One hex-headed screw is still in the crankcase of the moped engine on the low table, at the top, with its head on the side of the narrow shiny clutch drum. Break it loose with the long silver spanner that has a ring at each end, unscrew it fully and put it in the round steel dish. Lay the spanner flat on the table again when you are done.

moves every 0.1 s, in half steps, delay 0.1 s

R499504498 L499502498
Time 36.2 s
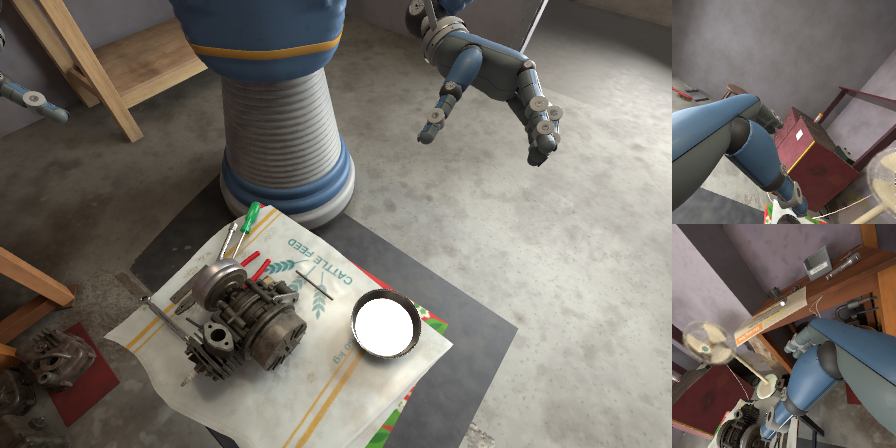C555 R365592351571546447439505421154t526483696i537667699m507668700r478668694e279482446 L564593358478538410405513529154t526517696i537333699m507332700r478331694e613499445

Lt511494502i500495498m500498500
Lt559458501i503476489m500486498r499494498
Lt591411479i506455473m500464493r498481493
Lt576374447i508448462m501438473r494454477
Lt512369427i506466472m501444468r494455474
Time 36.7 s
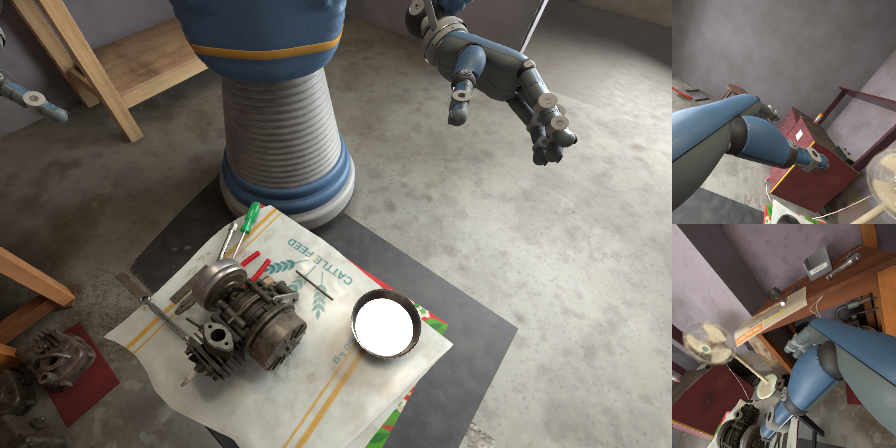C555 R365592351571546447439505421154t526483696i537667699m507668700r478668694e279482446 L564593358478538410405513529124t610452687i541300682m507302695r476316688e613499445

Lt470408445i504483483m501468475r495465473
Lt471459475i502492491m500488488r497486487
Lt487491496i499497497m500499498
Lt497514512i489531524m499541528r500518515
Lt489535520i485587542m499615532r504584533
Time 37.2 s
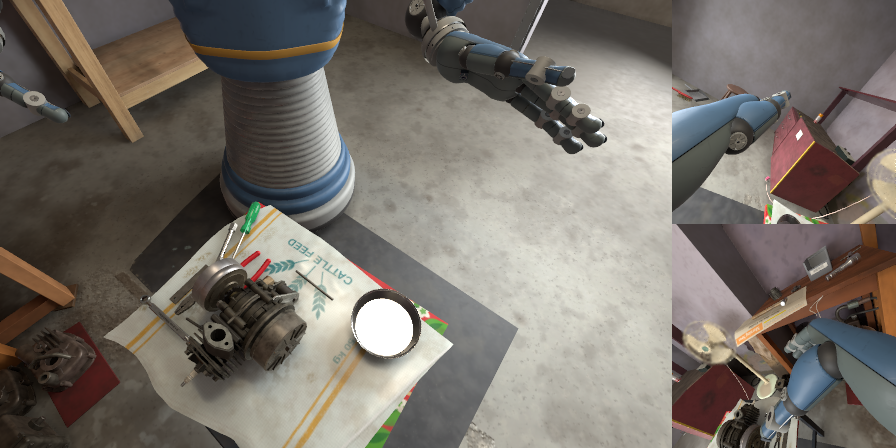C555 R365592351571546447439505421154t526483696i537667699m507668700r478668694e280482446 L564593358478538410405513529044t598340623i544279665m508260667r470273660e613499445

Lt472555516i489626531m502655475r509644496
Lt453566498i497603507m504615427r511630432
Lt457553487m504547436r508565420
Lt474530490
Lt488510494i501506498m500502490r500500488
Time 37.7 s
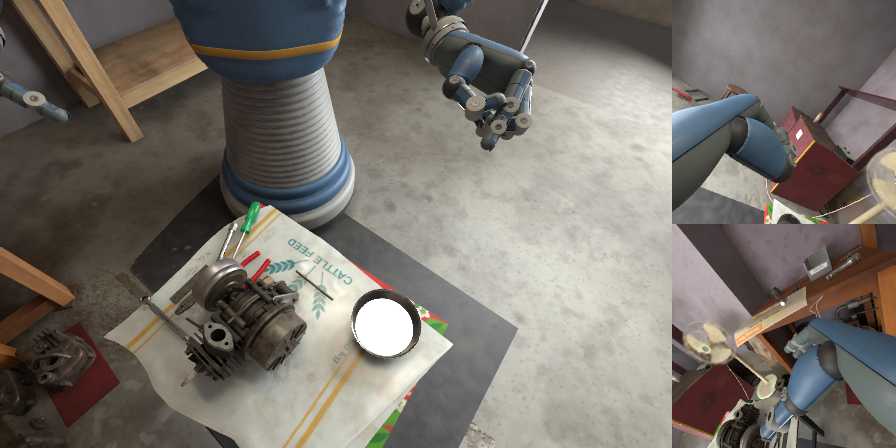C555 R365592351571546447439505421154t526483696i537667699m507668700r478668694e279482446 L564593358478538410405513529000t548424637i531417700m510429627r482435614e613499445

Rt500501500i500499500m500499500r500499500 Lt497503498r500500495
R500506497501500502500t500509502i500491501m500491500r500491500 L493504495500502497500t498503498r500500497
R505512493502500503500t500512502i500487501m500488500r500488500 L488506491499506496500i500498501
R514522486503502510500t500515501i500487500m500488500r500488500 L474510483500512490500t497500497i500502500
R524534476506502518500t500511500i500488500m500488500r500488500 L458514472498520484500i500502500
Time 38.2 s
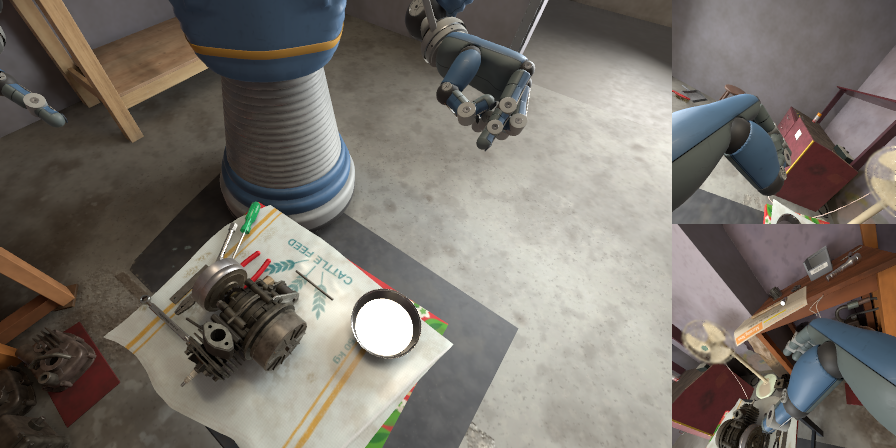C555 R365593351571548448439504421137t527494698i537655700m507657700r478658694e280482446 L563593357477538411406515530000t539430630i531421699m510430620r482435607e613499444

R535542470509502524500t500509499i500488500m500488500r500488500 L441520460498528478500t498500499
R542552467509502528500t500510500i500487500m500488500r500488500 L429522452497532474500
R548556465511504530500t500512500i500488500m500488500r500488500 L422522449496536472500
R551558465512504531500t500512500i500488500m500488500r500488500 L421522448497538470500
R551558465512504531500t500510500i500488500m500488500r500488500 L421522448497538470500
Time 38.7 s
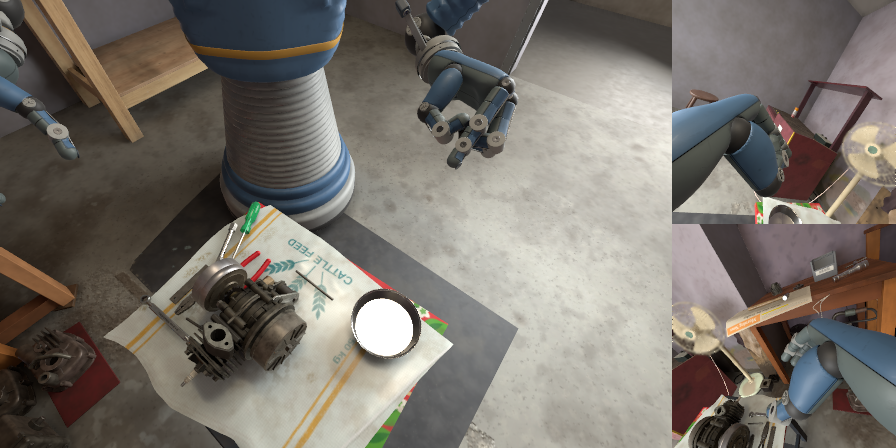C555 R372603345560562449436497423098t527512698i537634700m507638700r478638694e293479426 L550597349466541416418530548000t537430629i532423699m510430620r482435607e605499435

R551558465510502533500t500509500i500488500m500488500r500488500 L421522448497538470500
R550558463510502533500t500510500i500488500m500488500r500488500 L419522449498538471500
R552558462510502533500t500509500i500488500m500488500r500488500 L418522447499538470500
R552556462512504531500t500509500i500488500m500488500r500488500 L418520447498538468500
R550556463510504533500t500510500i500488500m500488500r500488500 L418520447498538468500
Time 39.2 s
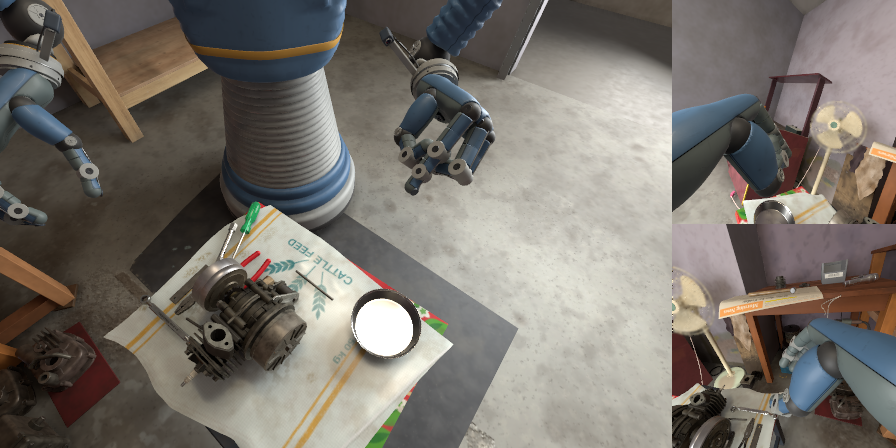C555 R382615338542577453436488424063t527527698i537614700m507618700r478618694e320479403 L533602339453548426442547567000t537430629i532423698m510430620r482435607e594497423

R550558463512504534500t500510500i500488500m500488500r500488500 L418520447497538470500
R551558465512502534500t500511500i500495500m500489500r500489500 L418520447497536470500
R553558464510502533500t500511500i500496500m500495500r500495500 L418520447497536470500
R551558465510504533500t500507500i500499500m500499500r500497500 L418518447497536470500
R553556464510504533500t500506498i500494499m500497499 L417518446497536470500
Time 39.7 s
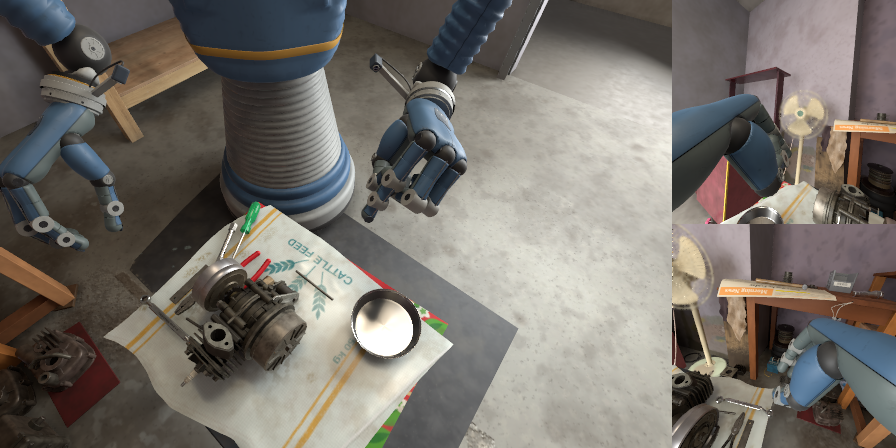C555 R392628331521588459438480424032t527544698i537601700m507602700r478602694e349482389 L516606328445557439474558577000t537430629i532423698m510430620r482435607e580494414

R551558465510504533500t500504500i500499500m500498500 L417518446498536468500
R553556464509502531500t500507499i500497499m500498499 L415518447497536470500
R550558463509502531500t501516496i500492497m500496498 L415518447495536468500
R547556463509502528500t500502500i500499500m500499500 L414518448495536468500
R543554461511502524500t499495501i500505501m500501501 L414518448495536468500
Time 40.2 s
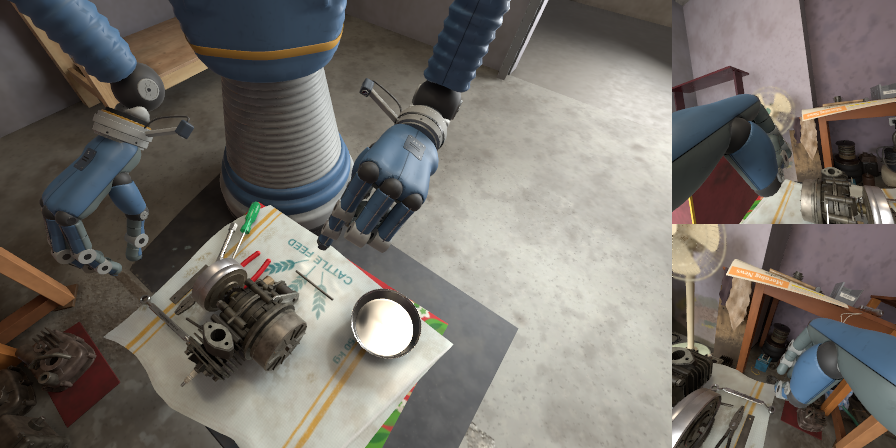C555 R401640324499594465441471424012t527558695i537594698m507598698r478601694e376490383 L499611318444568453509562578000t537430629i532423698m510430620r482435607e564491406

R535550460511500514500t499492502i500506502 L414516448497536470500
R523546459511500504500i500503501 L414516448497536470500
R512542457510498497500t500499501 L415518450497536470500
R507540454511498491500 L417522453494534469500
R504538453511496491500 L424530458495532471500
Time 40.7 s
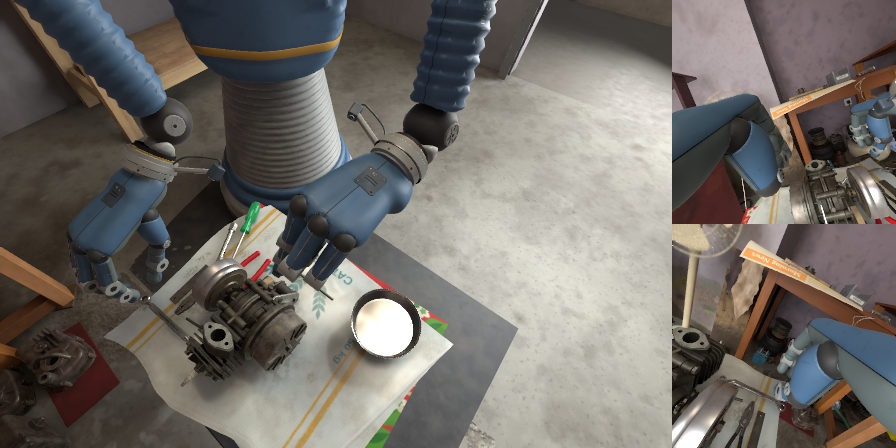C555 R407650316491596474443474422024t526550698i537600700m507600699r478601694e388499383 L482616307448579467543558570000t537430629i532423698m510430620r482435607e546492400

R504538453511498489500 L430540466493530472500
R504538456510498490500 L436550474495530474500
R502534458510498490500 L443560479494528477500
R501528466508498491500 L448560482494526479500
R500520474505498493500 L453560486495522481500
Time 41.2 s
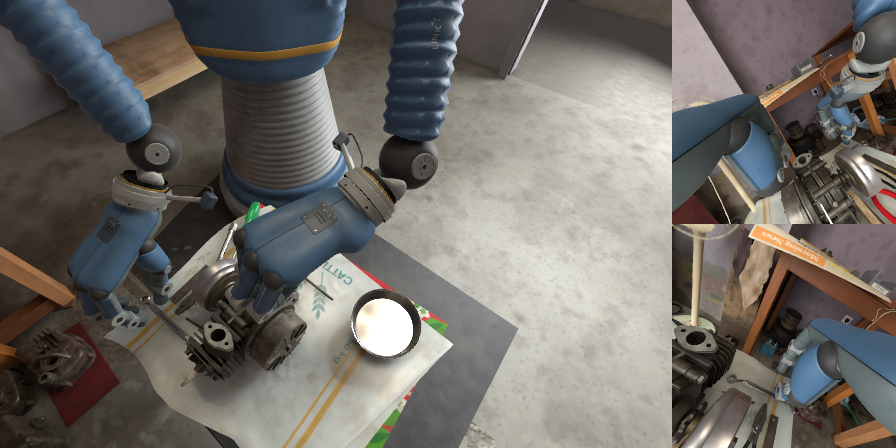C555 R409659307498599483443485420024t526550698i537600700m507600699r478601694e385506382 L469626301457587476568549555000t537430629i532423698m510430620r482435607e529501397

R500510484 L461548490495518484500
R498506494 L469536493496512488500
L482522496497506492500
L490510497498502497500
L497504500
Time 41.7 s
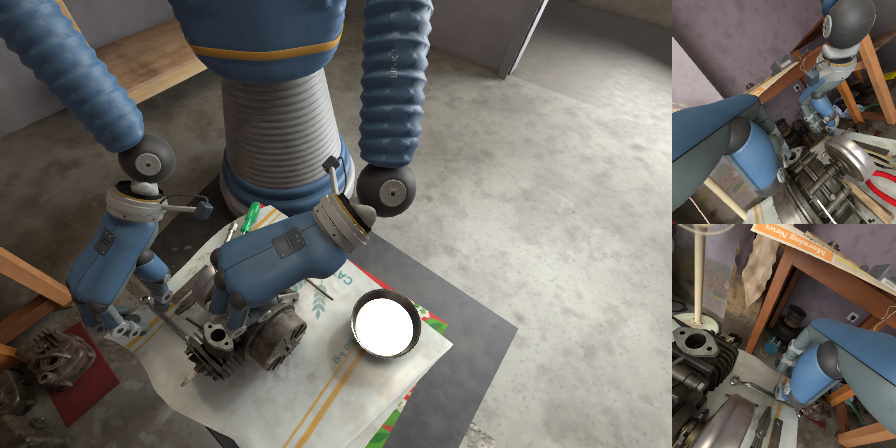C555 R410661305500599485443488419024t526550698i537600700m507600699r478601694e384508382 L462635299463590479578543546000t537430629i532423698m510430620r482435607e520512396

hold
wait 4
R498502501
hold
hold
hold
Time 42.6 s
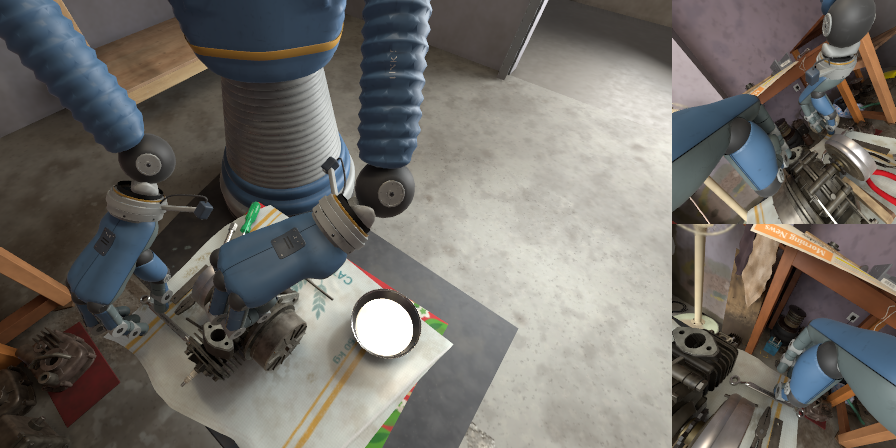C555 R410661305500599485443488419024t526550698i537600700m507600699r478601694e384508382 L462635299463590479578543545000t537430629i532423698m510430620r482435607e519512396

R504506502
R510514503
R520530502500502500500
R525544503
R525552503500502500500
R518554504
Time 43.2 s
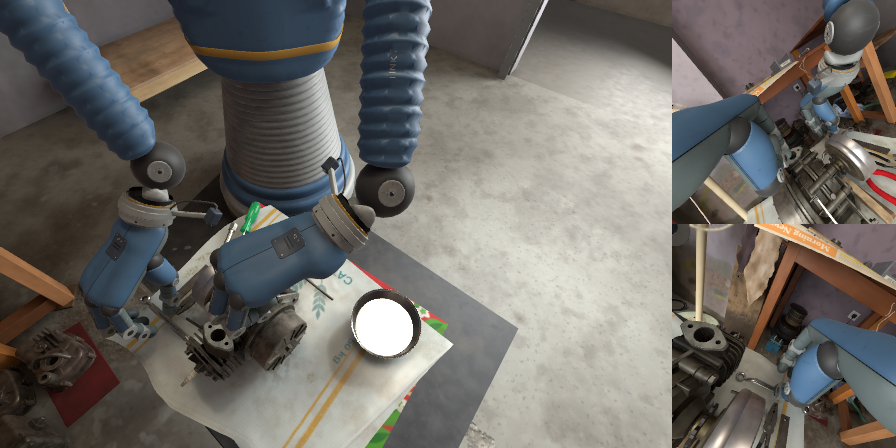C555 R413666305500599485442488419024t526550698i537600700m507600699r478601694e387512382 L462635299463590479578543545000t537430629i532423698m510430620r482435607e520512396

R508542501
R503530500
R498516501
hold
hold
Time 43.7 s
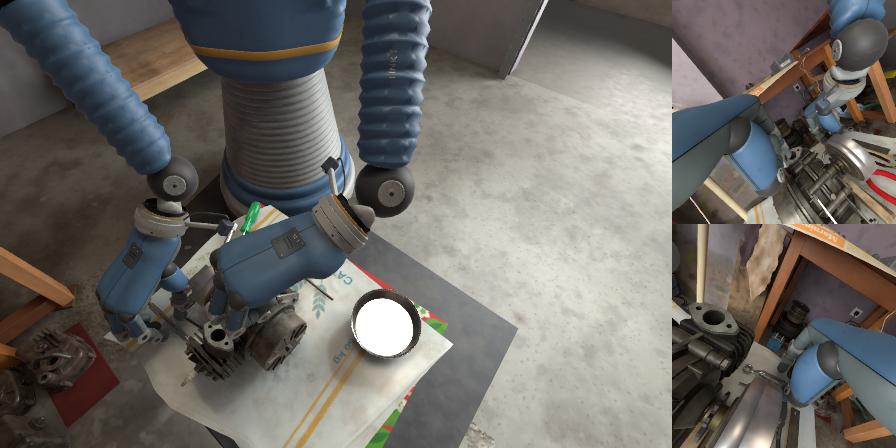C555 R415673305500599485442488420024t526550698i537600700m507600699r478601694e390520383 L462635299463590479578543545000t537430629i532423698m510430620r482435607e519512396

hold
R498504501
R498510501
R498514501
R500516503
R498516501
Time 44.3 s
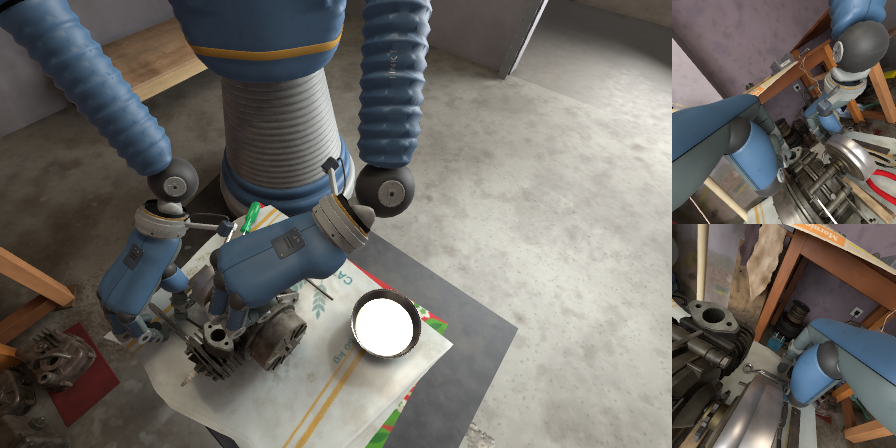C555 R415674305500599485442488420024t526550698i537600700m507600699r478601694e390521383 L462635299463590479578543545000t537430629i532423698m510430620r482435607e519512396

R500514500
R500514500
R500514500
R498502501
Rt501499500
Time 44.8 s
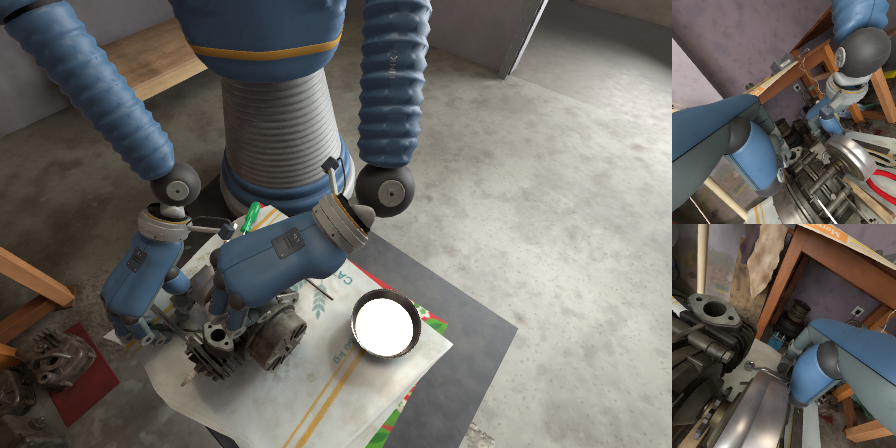C555 R415676305500599485442488420024t526550698i537600700m507600699r478601694e390524383 L462635299463590479578543545000t537430629i532423698m510430620r482435607e519512396

hold
hold
Rt501499500
hold
Rt501503500i500496500m500497500r500496500
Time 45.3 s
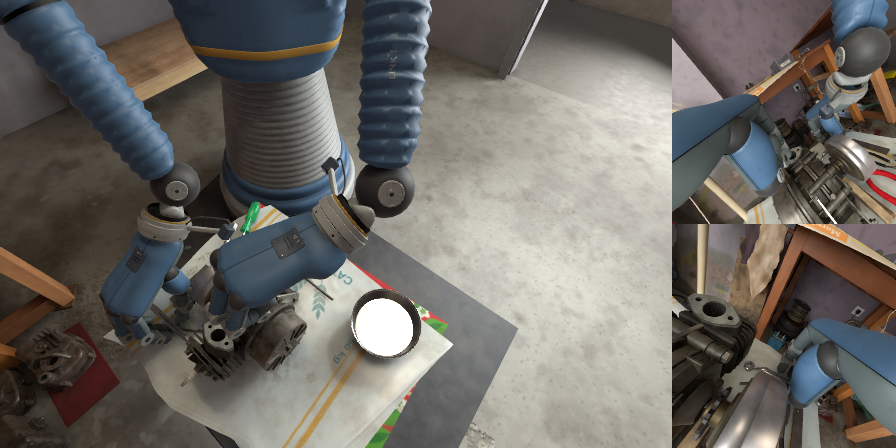C555 R415676305500599485442488420025t526549698i537600700m507600699r478601694e390524383 L462635299463590479578543545000t537430629i532423698m510430620r482435607e519512396

Rt500505500i500495500m500496500r500495500
Ri500494500m500495500r500495500
R498500501t500504500i500494500m500495500r500495500
Rt500504500i500494500m500495500r500495500
Rt500504500i500494500m500495500r500495500
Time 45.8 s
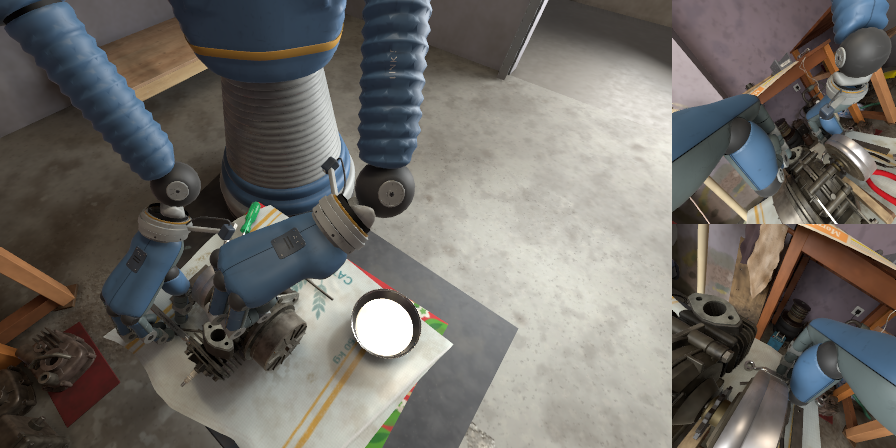C555 R415676305500599485442488420014t527554698i537594700m507594699r478595694e390524383 L462635299463590479578543545000t537430629i532423698m510430620r482435607e519512396

Rt500499500i500499499m500495500r500495500
Rt500505498i500496498m500499499r500494500
Rt501517495i500490497m500497498r500497499
Rt503529491i499484495m500495497r500496498
Rt503531489i499482493m500494497r500495498
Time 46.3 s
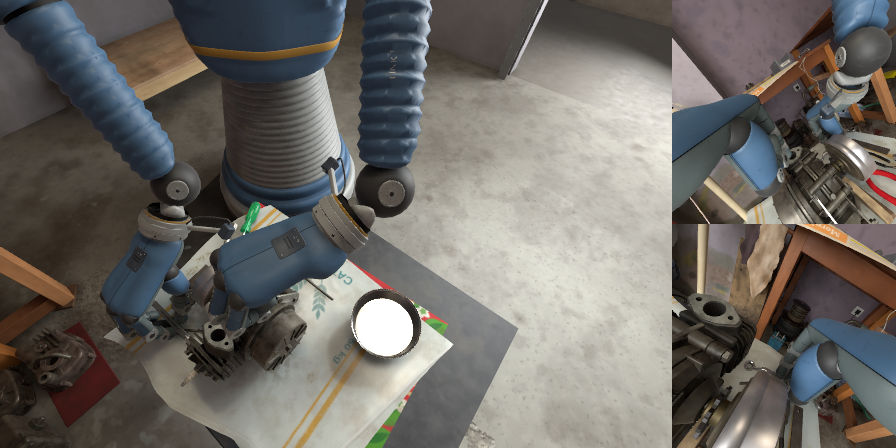C555 R415676305500599485442488420009t527555698i537590700m507590699r478588694e390524383 L462635299463590479578543545000t537430629i532423698m510430620r482435607e519512396

Rt503531489i499480493m501492497r501496498
Ri499480492r501496498
hold
Rt502531489r500497499
hold
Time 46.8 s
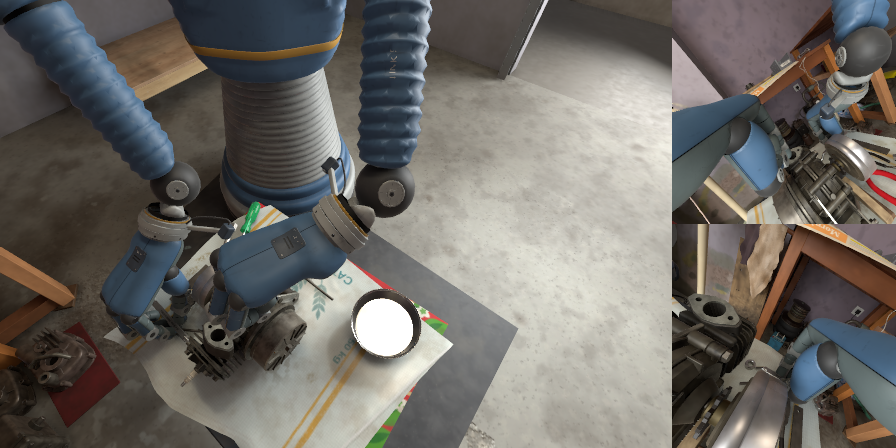C555 R415676305500599485442488420006t527557698i536590700m508589699r478587693e390523383 L462635299463590479578543545000t537430629i532423698m510430620r482435607e519512396

hold
R498494501
R498482501
R497462502
R497440502499500498500
R499426508496498498500
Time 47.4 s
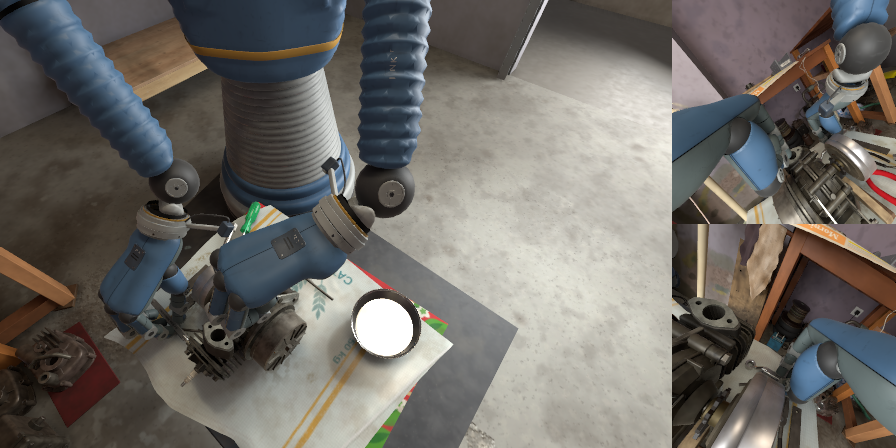C555 R414674305500599485442488420006t527557698i536590700m508589699r478587693e390521383 L462635299463590479578543545000t537430629i532423698m510430620r482435607e519512396

R503418513492494496500
R511418524484490492500
R519422534476484489500
R526428543470480485500
R530432548466478483500
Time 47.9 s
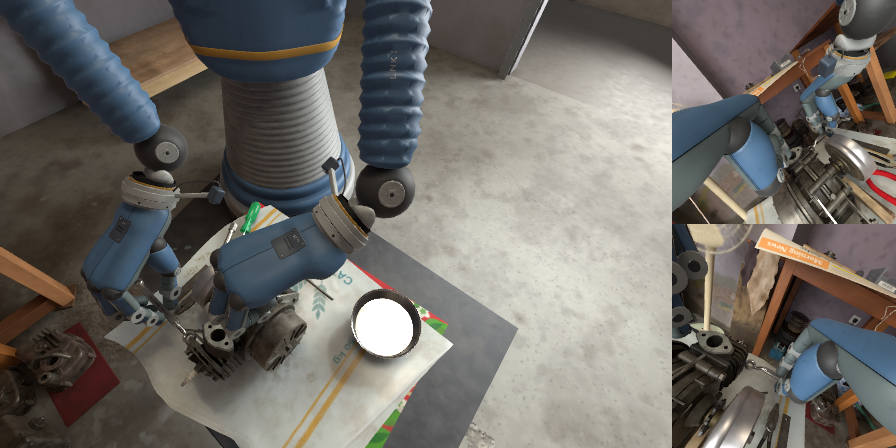C555 R416657308504597476445482418006t527557698i536590700m508589699r478587693e386506382 L462635299463590479578543545000t537430629i532423698m510430620r482435607e519512396

R534434547462476481500
R537434547461476480500e462496500
R536436546461474480500
R536436546461474480500
R534436547461474480500
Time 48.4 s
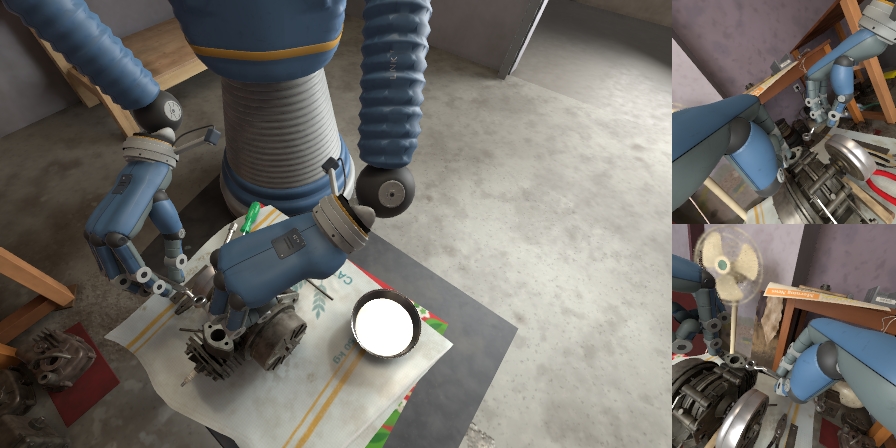C555 R424642316521586453457466417006t527557698i536590700m508588699r478587693e379502382 L462635299463590479578543545000t537430629i532423698m510430620r482435607e519512396

R536436546461474480500
R536438546461474480500
R535440544461476480500
R533444542461476480500
R532450538461474480500
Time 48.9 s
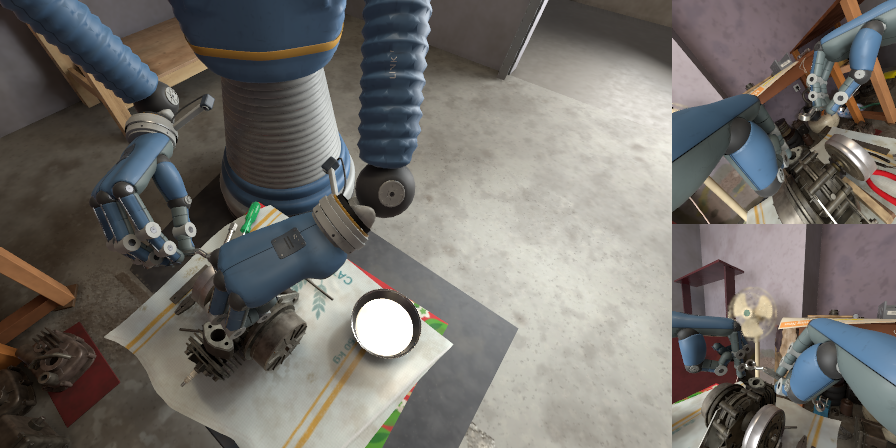C555 R432627324541567438466448422006t527557698i536590700m508588699r478587693e376506382 L462635299463590479578543545000t537430629i532423698m510430620r482435607e520512396

R532468531460474481500t501531488i500480492m500494497
R533488522458474479500
R534512514458474479500
R532526508458474479500
R532536505461476480500
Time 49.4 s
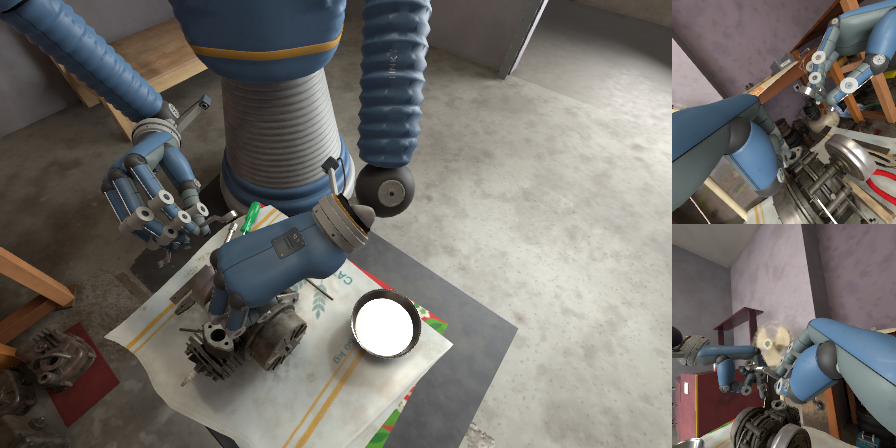C555 R440619329560541432471432433006t527557698i536590700m507589699r478587693e379520382 L462635299463590479578543545000t537430629i532423698m510430620r482435607e519512396

R532540505461476480500
R532540505461476480500e506638536
R532540502460476481500e486642547
R530540502464478483500e482638552
R524542501468482485500e497628558
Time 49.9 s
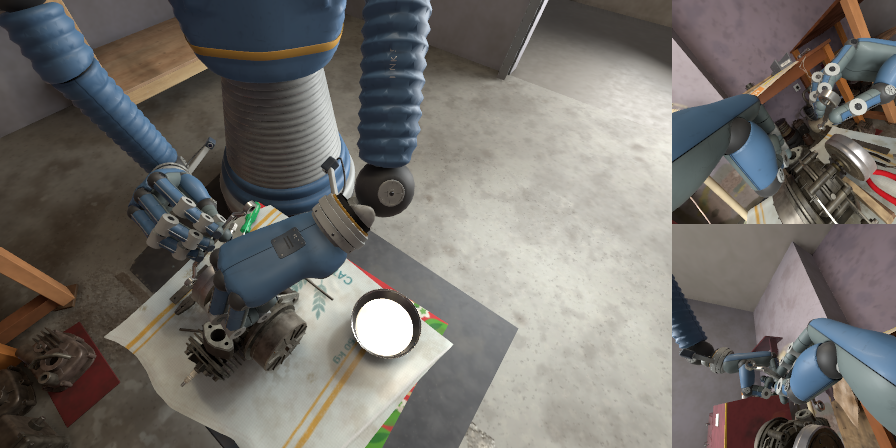C555 R448625330577512438471419449006t527557698i536590700m507589699r478587693e382548388 L462635299463590479578543546000t537430629i532423698m510430620r482435607e519512396

R517544502477488490500e510608555
R513544500485492494500
R507544499493498498500
R504542499
R502536499
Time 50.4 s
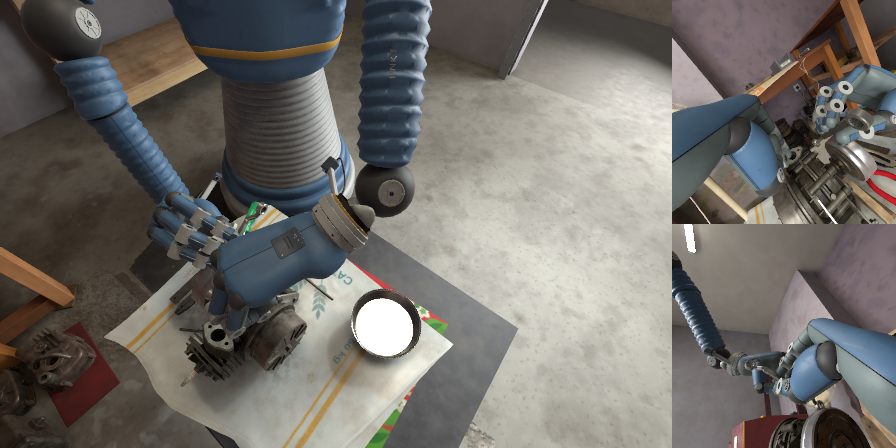C555 R453632330584494446469413461006t527557698i536590700m507589699r478587693e383572400 L462635299463590479578543545000t537430629i532423698m510430620r482435607e519512396

R499528498
R499518498
hold
hold
hold
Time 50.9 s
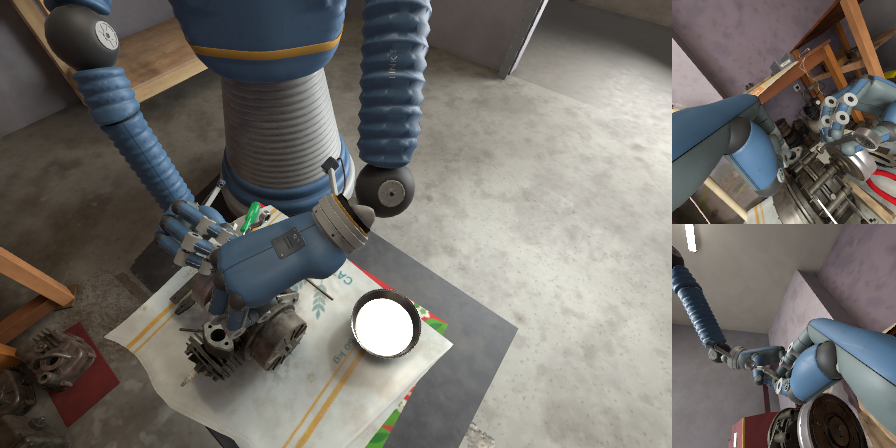C555 R453638330584495445469413461006t527557698i536590700m507589699r478587693e384578405 L462635299463590479578543545000t537430629i532423698m510430620r482435607e519512396

hold
L500506503
R498502501 L500512503
L504526505
L505538506
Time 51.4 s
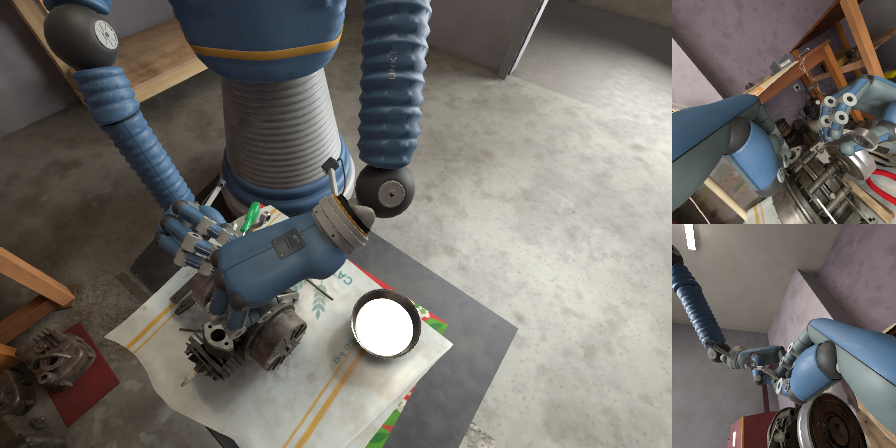C555 R453638330583495445469413461006t527557698i536590700m507589699r478587693e384578404 L462636299463590479578543545000t537430629i532423698m510430620r482435607e519513396

L509548508
L507550509
Rt500531489i500479492m500495498 L506540508
L504528505499500498500
L501514502
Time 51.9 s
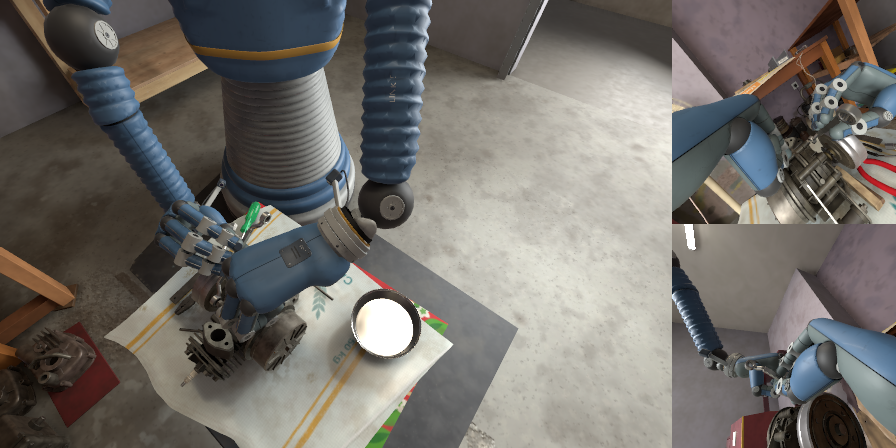C555 R453638330583495445469413461006t527557698i537590700m507589699r478587693e384578404 L464644301463590479578543545000t537430629i532423698m510430620r482435607e520521396

L500508503
hold
hold
hold
hold
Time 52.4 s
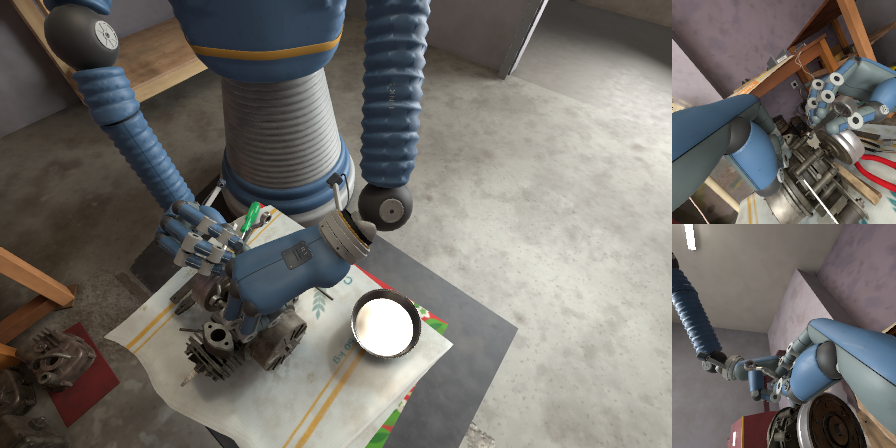C555 R453638330583495445469413461007t526556698i538589700m507589699r478587693e384578404 L464646301463591479579542545000t537430629i532423698m510430620r482435607e520522396

L497506500
L497512500
L497518500
L499518498
L497518500
L497520500
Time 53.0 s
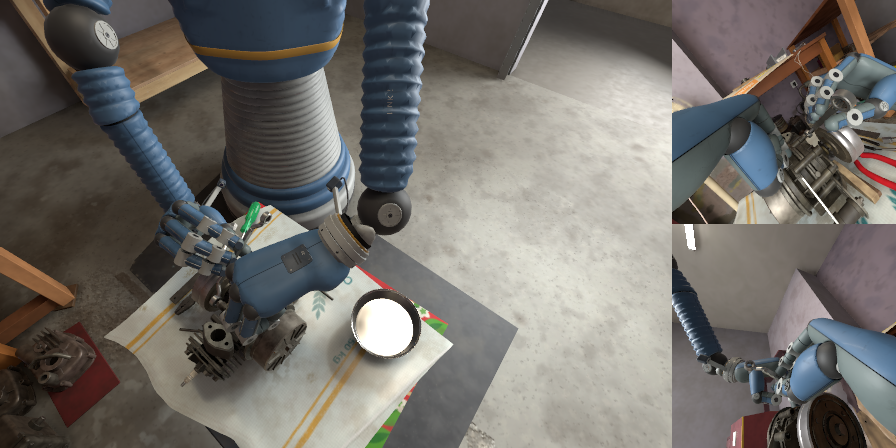C555 R453638330583495445469413461007t526556698i538589700m507589699r478587693e384578404 L464648300463591479579542545000t537430629i532423698m510430620r482435607e520525397

L497524500
L497530500
L497534500
L498538501i500498501
hold
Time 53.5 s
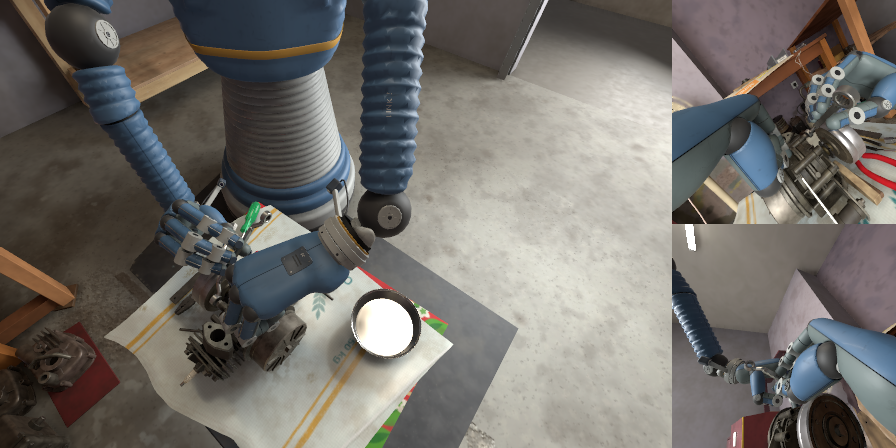C555 R453638330583495445469413461007t526556698i538589700m507589699r478587693e384578404 L464648300462590479578543545000t537430629i532425698m510430620r482435606e520528397

hold
Li499498501
hold
Li499496501
Li499495502
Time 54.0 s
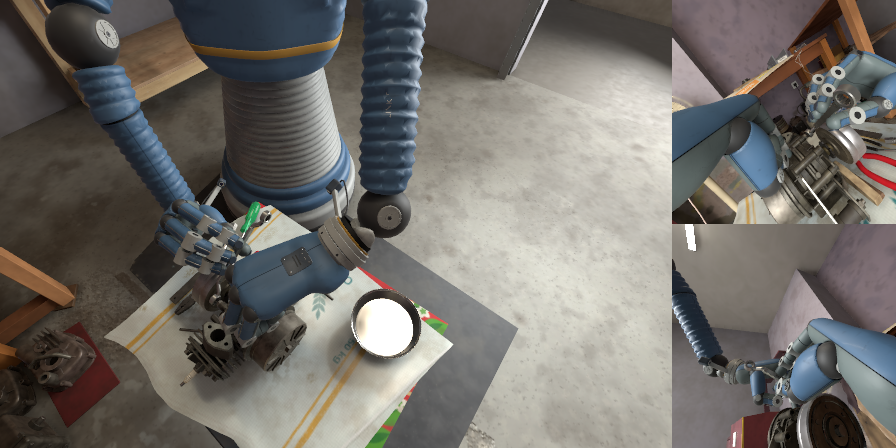C555 R453638330583495445469413461007t526556698i538589700m507589699r478587693e384578405 L464648300462590479578543545000t537430629i532426698m510430620r482435606e520528397

R500502497 L500540503
R499500496498498501500 L498542504i499494502
R501498494
R502500493
R505502493 L500542503
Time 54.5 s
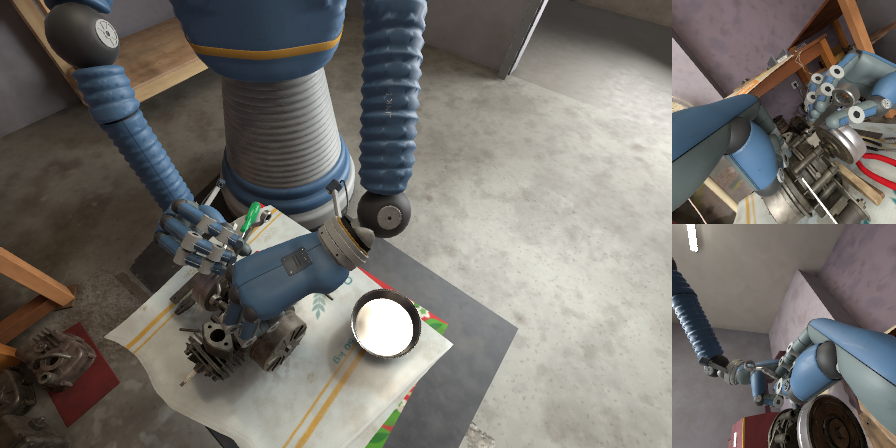C555 R454637330584495446470413462007t526556698i538589700m507589699r478587693e384578404 L464648300462590478578543545000t537430629i532425698m510430620r482435606e520528397

R505504493
hold
R502506496 Li499493502
R503506498
R503508498 Li498492502
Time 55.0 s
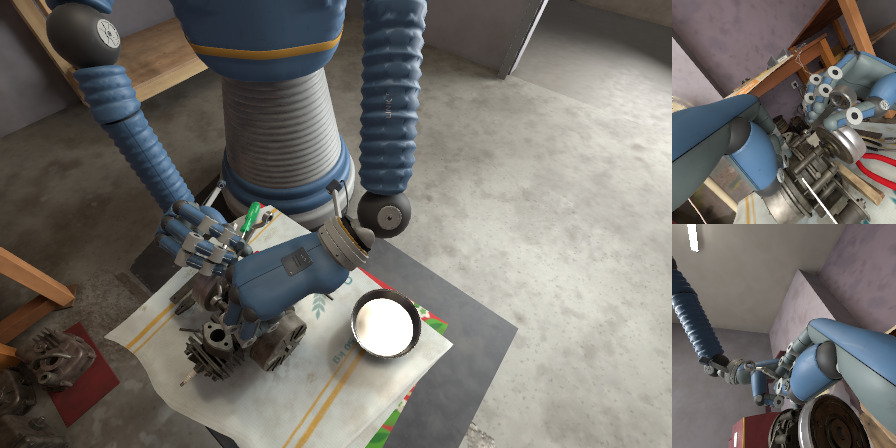C555 R454637329584495446470413462007t526556698i538589700m507589699r478587693e385578404 L464648300462590479578543545000t537430629i532425698m510430620r482435606e520529397

R504508499499500498500 Li498491503
R503508500
R503508500498502497500 Li498490503
R500508497
R500508497499502496500
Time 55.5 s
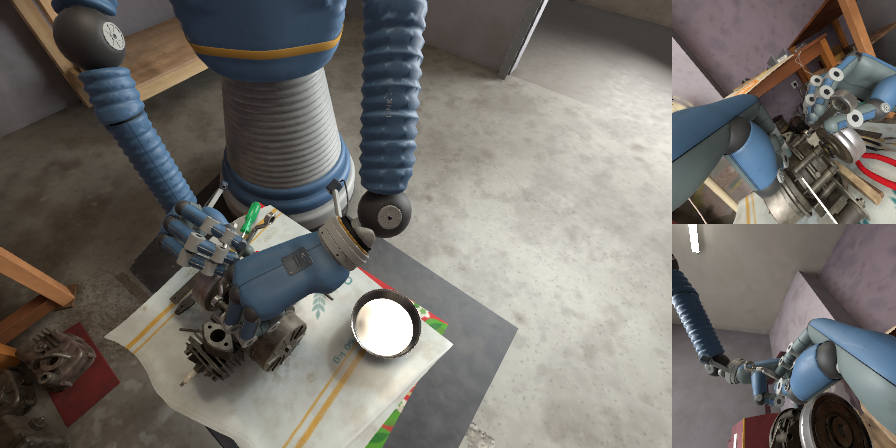C555 R455638329584494445469412463007t526556698i538589700m507589699r478587693e385580406 L464648300462590479578543545000t537430629i532424698m510430620r482435606e520528397

R499508496 Li498490503
R501506494499502496500
R499508496498502497500 L497542502
R500506497496502495500
R499506498498504497500
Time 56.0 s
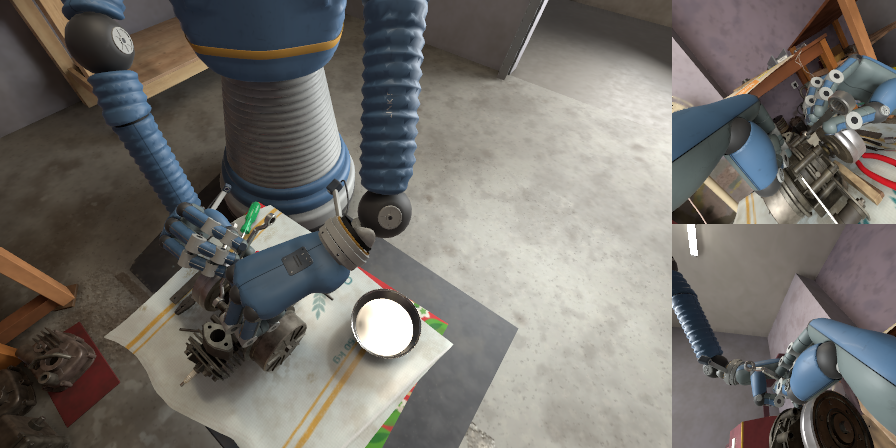C555 R455638329583491445467413464007t526556698i538589700m507589699r478587694e387583409 L464648300462590478578543545000t537430629i532424698m510430620r482435606e520528397

R502504499499504496500
R503504498498504497500 Li498490503
R503506498496504495500
R503506498496504495500
Li498489503
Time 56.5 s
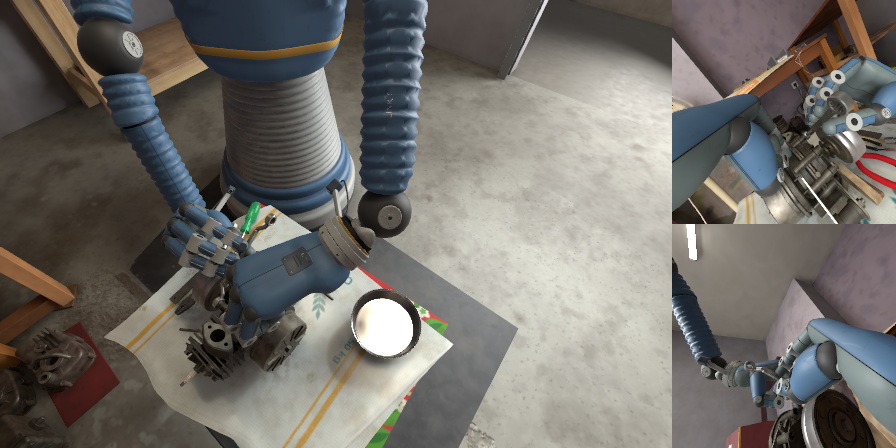C555 R456638329581488443464413467007t526556698i538589700m507589699r478587693e388587412 L464648300462590478578543545000t537430629i532424698m510430620r482435606e520528397

hold
Li498488503
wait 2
Li498487503
R499504496
R501506494
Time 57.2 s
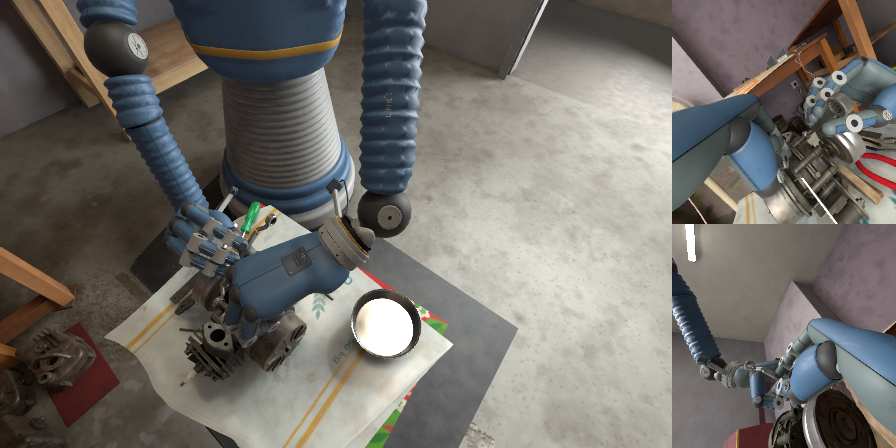C555 R456638329580487442462413468007t526556698i538589700m507589699r478587693e390589414 L464648300463590479578543545000t537431629i532425698m510430620r482435606e520528397

R501508494 Li498486504
R501508494
Rt502532488i498479491m501496498
Li498488503
Li498489503
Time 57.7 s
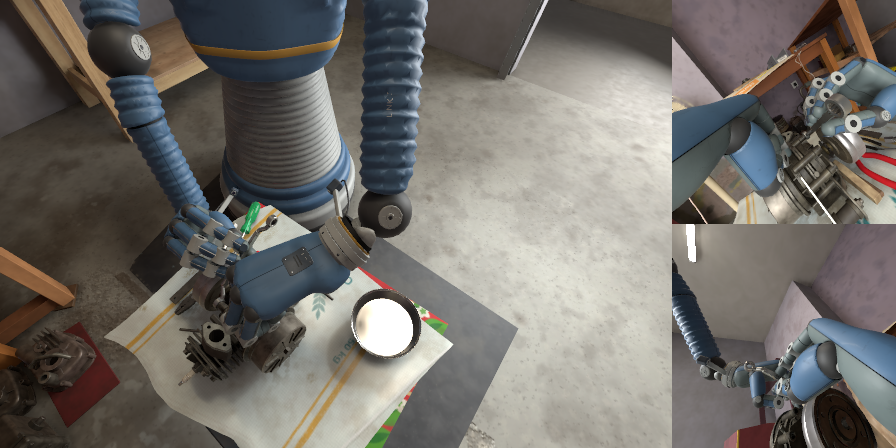C555 R456638328580486442462413468007t526556698i537589700m507589699r478587693e390590416 L464649300462590479578543545000t537430629i532422699m510430620r482435606e520528397

hold
R498508497497500500500 Li498490502
R496512498493498501500
R496514501490496503500t501521493i500486495m500497499r501498499 Li498487503
R497514502491496505500t500505499i500497499m500499500r500499500 L495542504i497483504
